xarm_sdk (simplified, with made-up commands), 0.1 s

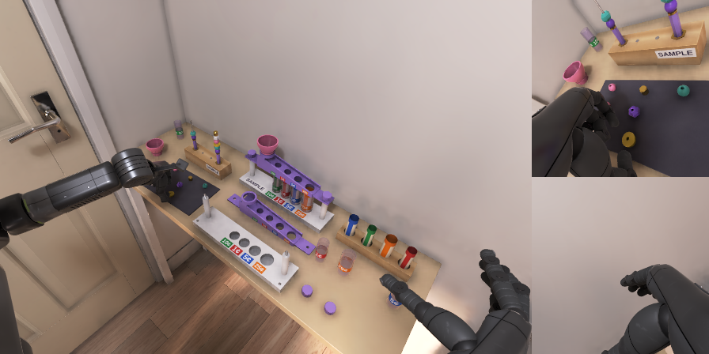R 469 -215 337, 58 76 -29, 81 -53 24, 96, tips 15 -12 123, 21 106 124, 4 106 125, -13 107 122, -28 104 102. L 369 425 27, 8 -1 -100, -53 -85 -4, 20, tips 16 -22 106, 17 -70 107, 6 -43 73, -10 -40 65, -21 -39 59. Base. Camera 189 -222 659, 47 56 -68, 77 -64 2
right.set_servo_cartesian([468.8, -214.7, 336.7, 140.0, -68.0, 94.8])
right.set_gripper_position(850)
right.move_thumb(14.9, -12.0, 123.1)
right.move_index(21.1, 105.7, 124.2)
right.move_middle(3.9, 106.3, 125.3)
right.move_ring(-12.5, 106.7, 121.6)
right.move_little(-28.1, 104.4, 102.2)
left.set_servo_cartesian([368.7, 425.2, 27.0, -177.8, -4.1, -32.3])
left.set_gripper_position(178)
left.move_thumb(16.2, -21.7, 106.2)
left.move_index(16.9, -70.2, 107.2)
left.move_middle(6.3, -43.3, 73.5)
left.move_ring(-9.9, -40.1, 65.1)
left.move_little(-21.4, -39.3, 58.6)
base.move(0.0, 0.0, 0.0)

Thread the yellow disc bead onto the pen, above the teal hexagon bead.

right.set_servo_cartesian([469.0, -214.6, 336.6, 140.1, -68.1, 94.7])
left.set_servo_cartesian([369.5, 425.1, 20.4, -178.3, -0.1, -33.7])
left.set_gripper_position(158)
left.move_thumb(16.9, -23.1, 106.8)
left.move_index(16.9, -68.2, 107.2)
left.move_middle(6.3, -43.3, 71.5)
left.move_ring(-9.9, -41.1, 63.1)
left.move_little(-21.4, -39.3, 57.6)
